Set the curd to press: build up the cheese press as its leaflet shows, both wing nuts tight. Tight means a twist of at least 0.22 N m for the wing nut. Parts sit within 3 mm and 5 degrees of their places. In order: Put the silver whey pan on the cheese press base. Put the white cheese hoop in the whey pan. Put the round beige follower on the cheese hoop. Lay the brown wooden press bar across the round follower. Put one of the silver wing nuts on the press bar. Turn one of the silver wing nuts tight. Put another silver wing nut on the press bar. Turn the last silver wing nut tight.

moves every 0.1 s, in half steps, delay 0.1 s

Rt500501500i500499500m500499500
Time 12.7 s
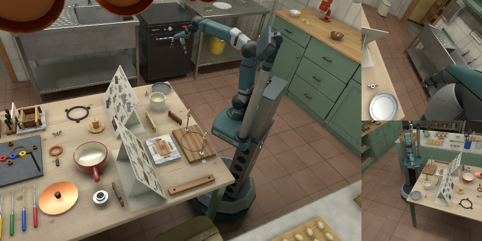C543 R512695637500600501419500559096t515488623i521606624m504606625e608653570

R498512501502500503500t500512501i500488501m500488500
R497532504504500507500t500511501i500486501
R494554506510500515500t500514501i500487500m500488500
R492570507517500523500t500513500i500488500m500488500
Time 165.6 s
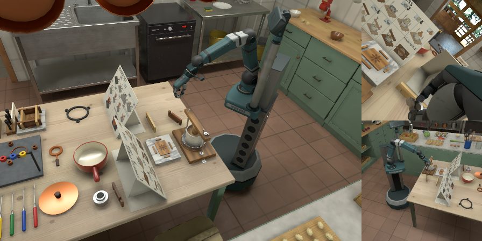C543 R519736565498600500413499451007t516532624i516563625m506545563e616658623

R571506415499480498500
R564510421499482498500
R548510439499486498500
R534508458500490500500
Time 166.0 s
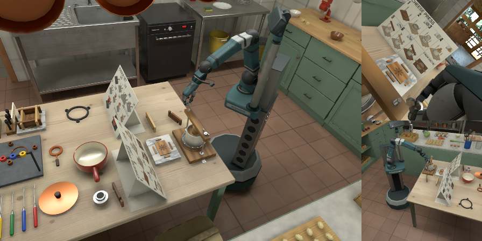C543 R532737549499600500421499439007t516532624i516563625m506545563e620657620

R518504479500494500500
hold
hold
hold
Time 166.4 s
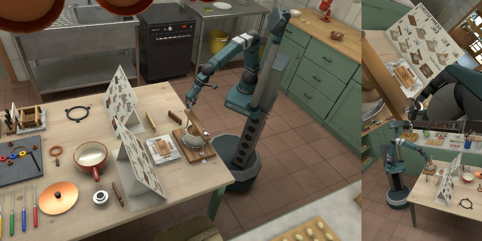C543 R535738545499600500423500436007t516532624i516563625m506545563e621658619

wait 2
R500500500
R499500498
hold
R500500500
hold
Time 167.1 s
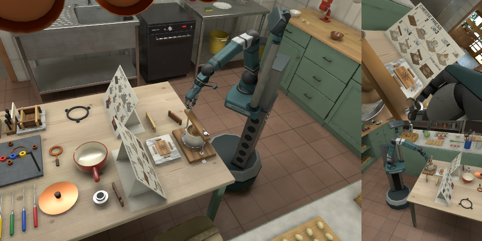C543 R535738545499600500423500436007t516532624i516563625m506545563e621658619

hold
R500502500
R499506498
R498510497
R498510497
R499510498
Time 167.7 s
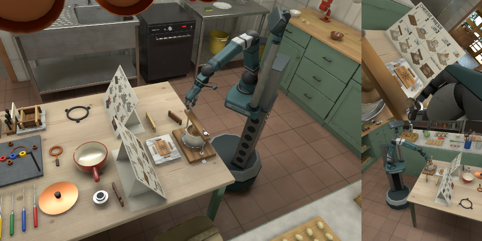C543 R535740544499600500423500436007t516532624i516563625m506545563e620658618

R500512500
R501512502
R500512500
R500510500
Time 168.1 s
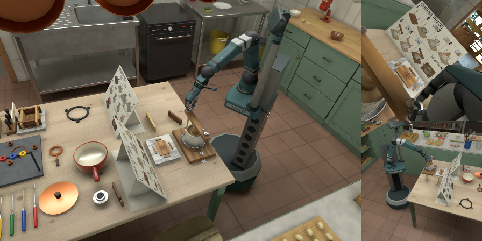C543 R535742544499600500423500436007t516532624i516563625m506545563e619658618

R500508500
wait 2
Rt501505499i500495499
Rt500501500i500499500
R501500502t500498500i500502500
R504496507t500496500i500504500
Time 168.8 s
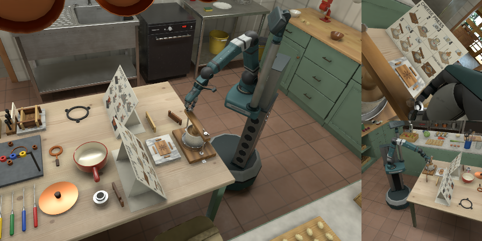C543 R535743544499600500423499436008t515531624i515563625m506545563e619659617

R505492509t500490500i500509500m500500502
R505490509t500484500i500517500m500499506
R502490508500502500500t500487500i500516499m500498507
R501490506i500507500m500499507
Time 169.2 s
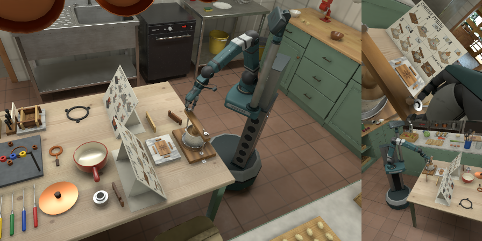C543 R535742545499600500423499437022t515522624i515573625m506544565e620658618

R501490506i500499500m500500505
R502494508m500501504
hold
R500500504500502500500m500500501
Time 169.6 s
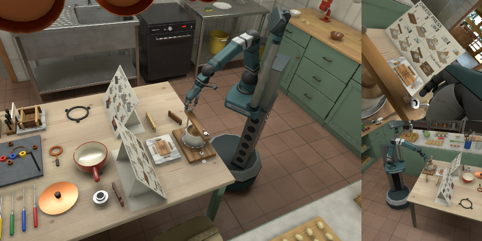C543 R536741547499600500422499437032t515514624i516580625m506543573e621657619

R500500512
R498500526500504500500
R506500536500506500500
R519500538
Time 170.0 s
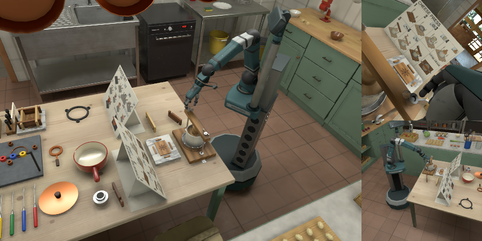C543 R536741549499600500421499438032t515514624i516579625m506544574e622657621

R534500532i499499500
R544500517502496499500
R544500496502494499500i500496500
R537500477500492500500
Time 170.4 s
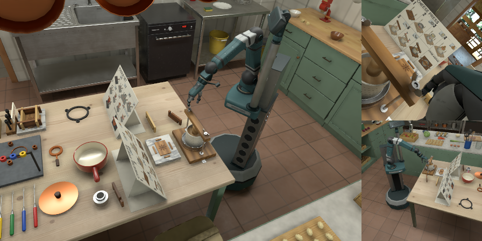C543 R542741555499600500421499439034t515514624i514582625m506544574e628655625

R525502463500490500500i501495500
R509500454500492500500
R490502453500494500500
R473502460
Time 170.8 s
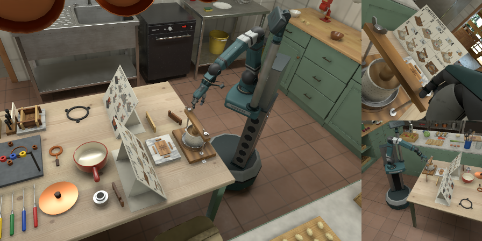C543 R546741549499600500424499435031t515514624i515576625m506544574e628655624

R462502473500500500500i501503500
R456500490500506500500i500504500
R457500510500508500500i500505500
R466500530500510500500
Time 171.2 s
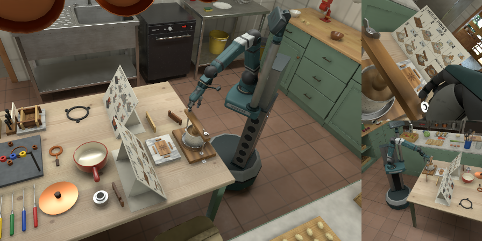C543 R540741544500600500424500435031t515514624i516576625m506544574e622657619

R481500540500508500500i499504500
R498500547500508500500i499504500
R515500547
R530500538i499500500
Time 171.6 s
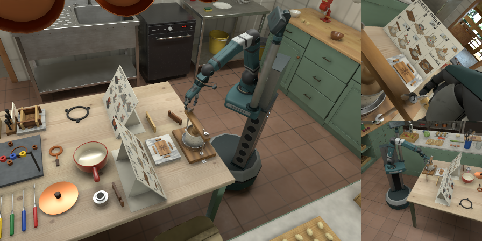C543 R536741550500600500421500439034t515514624i516582625m506544574e622657621

R540500523500498500500i499497500
R546500504500494500500
R541500484500492500500i500494500
R530500467502490499500i501494500
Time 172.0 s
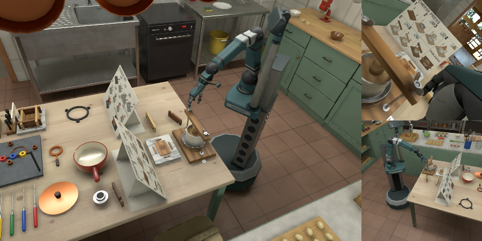C543 R543741555499600500421499439035t515514624i514584625m506544574e628655625

R515502457502490499500i501494500
R499502453
R482500455i502499501
R465500467
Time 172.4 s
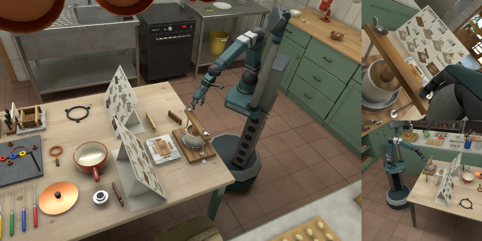C543 R546741548500600500425500434031t515514624i514576625m506544574e627655623

R456502483500502500500i501503501
R456502504500506500500i500504500
R462500521498508501500i500505500
R475498537498510501500i499505500
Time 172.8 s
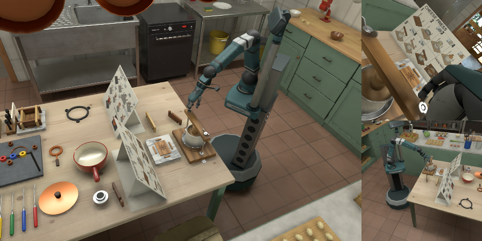C543 R538742544500600501424501435031t515514624i516576626m506544574e621658618

R491500546500508500500
R508500548500506500500i498503499
R523500542
R537500530500500500500i499498499
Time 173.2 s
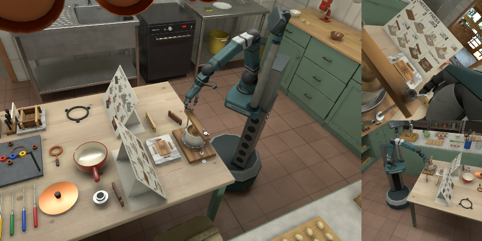C543 R536742551500600500420500439034t515514624i516582626m506544574e623657622

R544500512500496500500
R544500492500492500500i500495500
R536500473502490499500i501494500
R523500460502490499500i501494500
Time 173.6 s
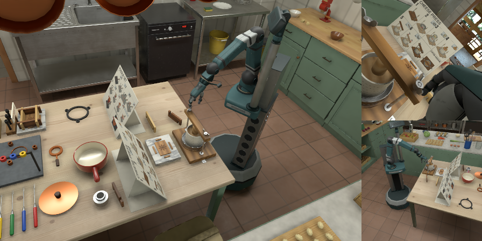C543 R544742555499600500422499438034t515514624i514583625m506544574e629655626

R506502453500492500500i501495500
R487502452i501498501
R471502464
R460500477500502500500i501502501
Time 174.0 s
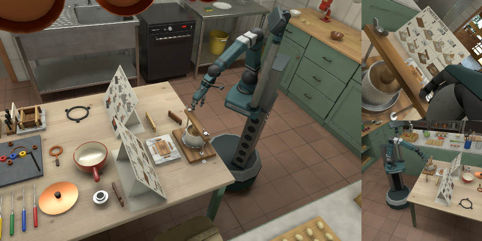C543 R545742546499600500425500434030t515514624i515575625m506544574e626656622

R456500495500506500500i501504500
R458500514500508500500i500505500
R467500532500510500500i500505500
R483500544500508500500i499505500
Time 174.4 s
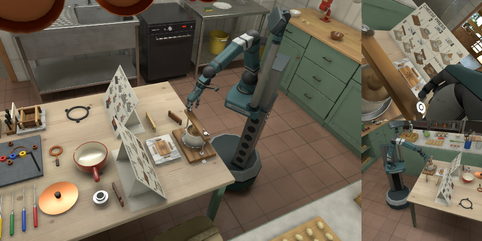C543 R537742545500600500423500436031t515514624i516576625m506544574e621658618

R501500547500508500500
R520500544
R533500534i499500500
R543500520500496500500i499498500
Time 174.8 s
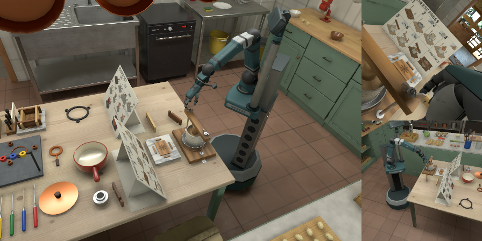C543 R537742553500600500420500440034t515514624i516583626m506544574e623656622

R544500501500494500500i499496500
R540500482500490500500i500494500
R529500466500490500500i501493500
R513502454502490499500
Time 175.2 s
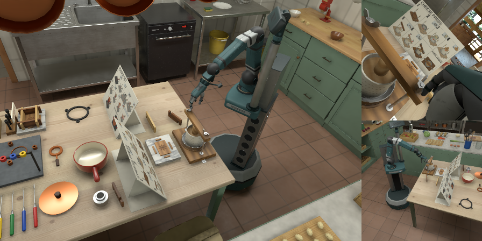C543 R545742554499600500422499437034t515514624i514583625m506544574e629655626

R494502453i501497499
R477502458i501499500
R465500469i501501500
R456500488498504501500i501503500
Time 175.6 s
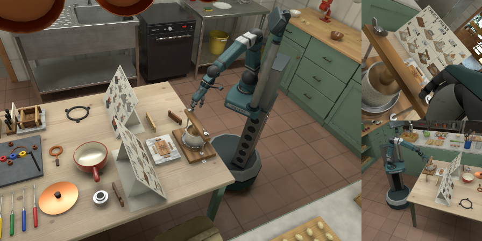C543 R544742546500600501425500434030t515514624i515575625m506544574e625656621

R458500507498508501500i500505500
R464500527500510500500
R480500538500508500500i499505501
R497500543500506500500i499505501
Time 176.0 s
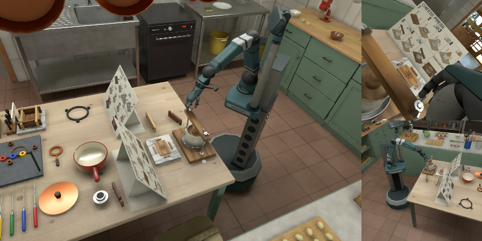C543 R537742546500600500422500437031t515514624i516577625m506544574e621658619

R509500541500504500500
R515500531i499500500
R512502518500502500500
Ri499496499
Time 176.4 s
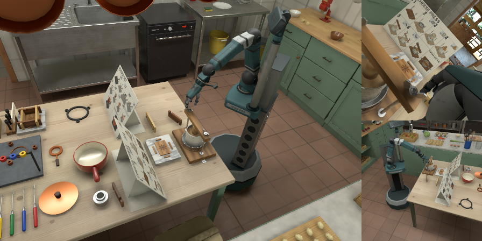C543 R537742553500600500420500439035t515514624i515584626m506544574e624656622

Ri499493499
Ri500492499
Ri500491500
Ri500491500
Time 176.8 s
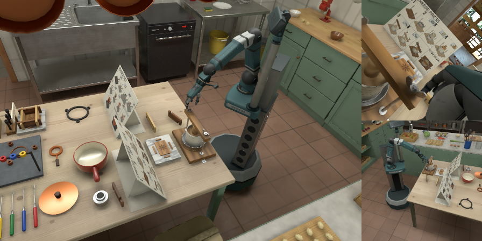C543 R538742553500600500420500440035t515514624i514584625m506544574e624656623

R502498503i501490500
R506498506i501490500
R510496510i501489500
R516494512
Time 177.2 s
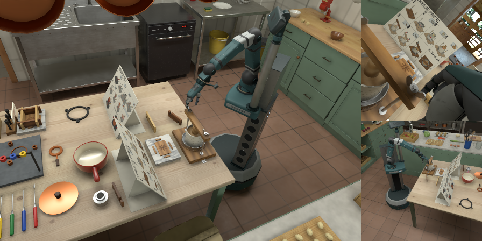C543 R538742554500600500420500440034t515514624i515583625m506544574e625656623

R519496510500498500500i501487499
R517498506i501485499
Ri501482499
Ri502479498
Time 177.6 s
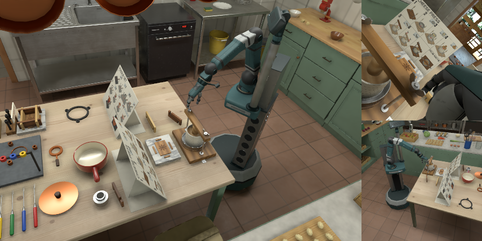C543 R540742555499600500420500439037t515514624i514588625m506544574e627655625

Ri502478498
Ri503476498
Ri503476497
Ri503474497
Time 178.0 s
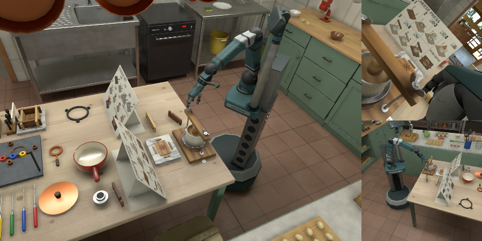C543 R540742555499600500420500439036t515514624i514587625m506544574e627655625

R511496503i503473497
R514496504i503473496
Ri503472496
Ri503471495
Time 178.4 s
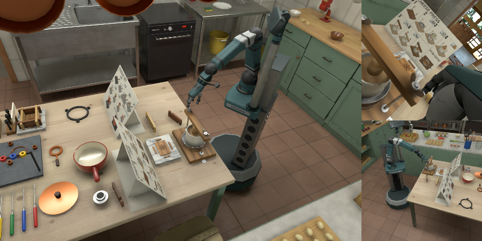C543 R540742555500600500420500439035t515514624i514585625m506544574e627655625

Ri504470495
Ri504469495
hold
Ri504468494
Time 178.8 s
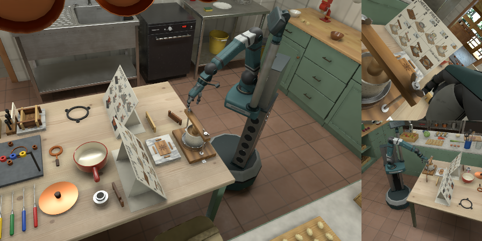C543 R540742555500600500420500439035t515514624i514584625m506544574e627655625

R512496505i504468494
R498496501i504467493
R485492497500500500500t500491500i503475496
R486472496t500490500i503481497
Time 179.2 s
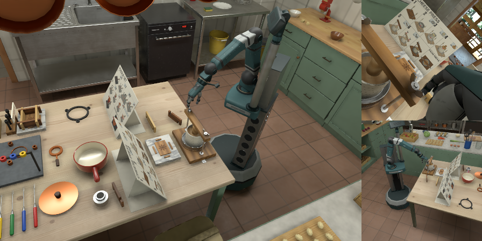C543 R539742554499600500420500440033t515514624i515580626m506544574e626655624

R499448498500500500500i502489498
R512432505i501496500
R521434513i499515502
R542448534i498523502
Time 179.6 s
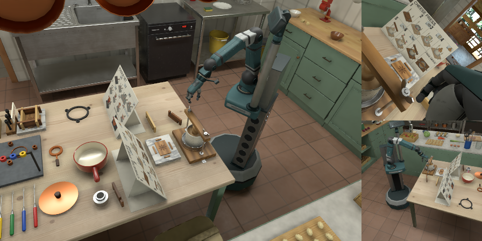C543 R538733554500600500420500440034t515505624i518564623m506544574e627655625

R566462553i498520501
R581470563500502500500i499512500
R577474560i499505500
R560480547
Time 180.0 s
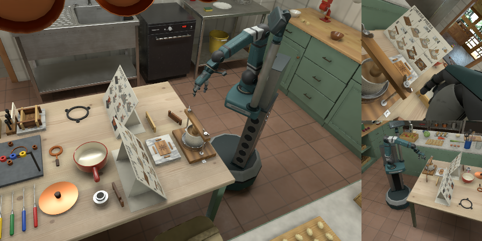C543 R550725564499600500420499440046t515504624i516587626m506544574e641653635

R541486532
R520494516
hold
R500500500
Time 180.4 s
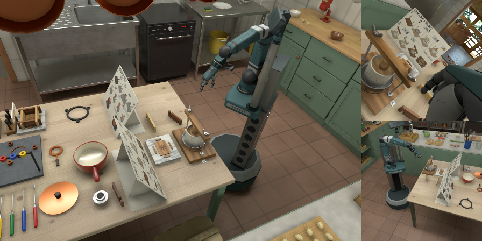C543 R559721571499600500420499441048t515504624i515590626m506544574e651653642

hold
hold
hold
hold
